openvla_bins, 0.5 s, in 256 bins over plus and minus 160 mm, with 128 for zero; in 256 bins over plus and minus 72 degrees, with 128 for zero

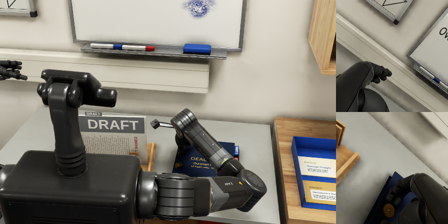R 53 148 1521, 1 86 50, 11 -50 86, 33, tips 14 22 124, 24 70 125, 6 71 125, -10 40 63, -22 39 58. L -506 -141 1382, 86 4 52, 44 46 -77, 96, tips 15 12 123, 21 -106 124, 4 -106 125, -13 -107 122, -28 -104 102. Base. Camera 1823, -1 -86 -50

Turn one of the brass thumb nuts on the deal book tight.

128 120 124 128 126 127 95 128 127 128 128 130 128 128 129 128 128 129 129 129 128 129 128 128 128 128 128 128 255 128 128 128 128 128 128 128 128 128 128 128 128 128 128 128 128 128 128
